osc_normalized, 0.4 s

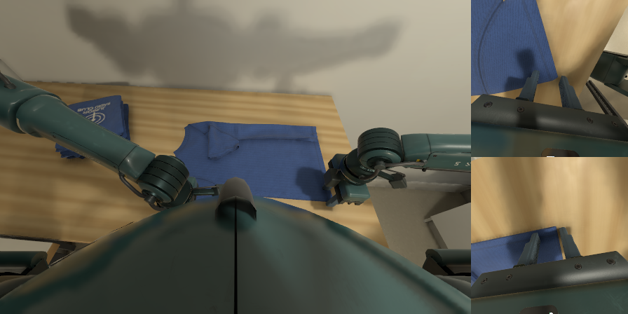R 306 -260 16, 1 0 -100, -100 7 -1, 38. L 242 116 18, 0 1 -100, -100 8 0, 38. Base. Head 0 54. Camera 102 0 481, 58 0 -81, 0 -100 0

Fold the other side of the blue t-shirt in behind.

[0.000, 0.001, -0.029, 0.000, 0.000, 0.000, 0.31, 0.003, 0.000, -0.028, -0.001, 0.008, 0.001, 0.31, 0.000, 0.000, 0.000, 0.000, 0.000]
